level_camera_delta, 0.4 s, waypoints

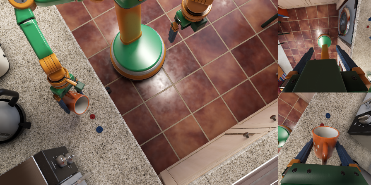R -243 973 109, 10 91 -41, -53 -30 -80, 70. L 136 740 297, 0 100 0, -85 0 -52, 80. Camera 1972, 0 99 15, 100 0 0

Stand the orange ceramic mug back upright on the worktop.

R509510508479496447490 L500500500500500500500
